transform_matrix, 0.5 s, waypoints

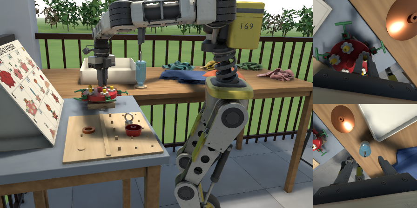R 367 -258 1047, 0 0 -100, 0 -100 0, 76. L 494 6 883, 0 -1 -100, -56 -83 0, 14. Base. Camera 157 1058 1163, 9 -94 -32, -99 -10 3
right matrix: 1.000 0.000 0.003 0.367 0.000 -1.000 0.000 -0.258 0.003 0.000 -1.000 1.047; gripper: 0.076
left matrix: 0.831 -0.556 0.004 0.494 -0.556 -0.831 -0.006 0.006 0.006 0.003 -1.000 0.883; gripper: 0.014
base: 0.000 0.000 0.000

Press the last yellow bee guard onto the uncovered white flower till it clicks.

right matrix: 1.000 0.000 0.000 0.368 0.000 -1.000 0.000 -0.258 0.000 0.000 -1.000 1.047
left matrix: 0.832 -0.555 0.001 0.494 -0.555 -0.832 0.000 0.007 0.001 0.000 -1.000 0.887; gripper: 0.000
